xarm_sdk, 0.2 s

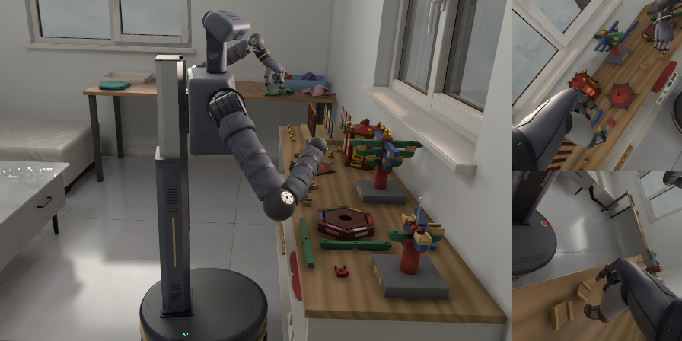R 365 -80 51, 29 16 -94, -49 87 0, 34, tips 15 13 124, 15 80 125, 6 43 74, -10 40 66, -22 39 59. L 339 399 331, 0 0 -100, -83 56 0, 21, tips 15 -22 124, 15 -72 125, 7 -44 74, -10 -40 66, -22 -39 59. Base. Camera -74 -1596 694, 16 92 -35, 99 -16 3
right.set_servo_cartesian([364.8, -80.1, 51.3, -179.9, 19.2, -151.0])
right.set_gripper_position(298)
right.move_thumb(15.1, 13.0, 124.3)
right.move_index(14.9, 80.1, 125.3)
right.move_middle(6.5, 43.2, 74.4)
right.move_ring(-9.8, 40.4, 65.9)
right.move_little(-21.5, 39.1, 59.3)
left.set_servo_cartesian([339.3, 399.2, 331.2, 179.9, -0.3, -123.9])
left.set_gripper_position(185)
left.move_thumb(14.9, -21.9, 124.3)
left.move_index(15.2, -71.8, 125.0)
left.move_middle(6.6, -43.8, 73.7)
left.move_ring(-10.0, -40.2, 65.9)
left.move_little(-21.6, -39.4, 59.3)
base.move(0.0, 0.0, 0.0)

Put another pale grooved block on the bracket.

right.set_servo_cartesian([364.0, -79.6, 32.2, -179.9, 19.2, -151.0])
right.set_gripper_position(236)
right.move_thumb(15.1, 18.0, 124.3)
right.move_index(14.9, 75.1, 125.3)
right.move_middle(6.5, 43.2, 74.6)
right.move_ring(-9.9, 40.4, 65.4)
right.move_little(-21.3, 39.1, 59.3)
left.set_servo_cartesian([339.3, 399.1, 331.3, 179.9, -0.3, -123.9])
left.set_gripper_position(181)
left.move_thumb(15.0, -21.2, 124.1)
left.move_index(15.0, -71.9, 125.3)
left.move_middle(6.6, -43.5, 73.4)
left.move_ring(-10.0, -40.2, 65.8)
left.move_little(-21.4, -39.3, 59.0)
